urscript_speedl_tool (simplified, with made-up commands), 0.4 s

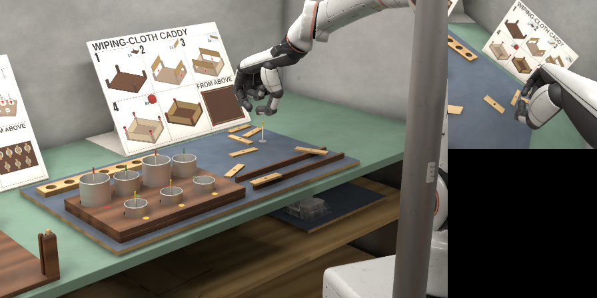R 72 514 1687, -8 99 7, -72 -11 69, 2, tips 24 49 154, 25 84 157, 9 61 105, -14 57 94, -30 55 85. Base. Camera 1413, 0 34 94, 100 1 0

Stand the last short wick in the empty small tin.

speedl(in_tool([-0.107, 0.029, 0.054, 0.00, 0.01, -0.01]), a=5)
rq_move(251)
set_thumb([0.000, 0.000, 0.000])
set_index([0.000, 0.000, 0.000])
set_middle([0.000, 0.000, 0.000])
set_ring([0.000, 0.000, 0.000])
set_little([0.000, 0.000, 0.000])
set_base([0.000, 0.000, 0.000])
